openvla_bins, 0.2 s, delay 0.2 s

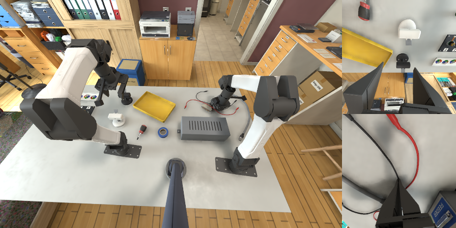R 344 -32 771, -7 57 82, 22 81 -55, 2. L -288 -89 585, -4 32 95, -98 -20 3, 75. Camera 633, 0 -56 -83

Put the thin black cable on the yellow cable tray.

128 129 127 127 128 128 2 128 128 128 128 128 128 255
